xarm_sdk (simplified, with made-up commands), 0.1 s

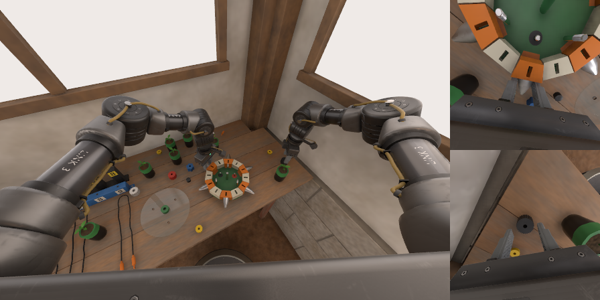R 601 -356 880, 0 0 -100, -96 27 0, 50. L 567 64 881, 0 0 -100, -81 59 0, 29. Base. Head -3 50. Camera 127 -4 1524, 64 -3 -77, -5 -100 0
right.set_servo_cartesian([601.0, -356.2, 879.8, -180.0, -0.1, -105.8])
right.set_gripper_position(388)
left.set_servo_cartesian([567.1, 64.0, 880.7, -179.8, -0.1, -126.2])
left.set_gripper_position(227)
base.move(0.0, 0.0, 0.0)
head.move(-2.7, 50.0)

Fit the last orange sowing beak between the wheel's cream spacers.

right.set_servo_cartesian([601.0, -356.1, 879.9, -180.0, -0.1, -105.8])
left.set_servo_cartesian([567.2, 64.4, 874.3, -179.8, 0.0, -126.2])
left.set_gripper_position(210)
head.move(-2.6, 50.0)
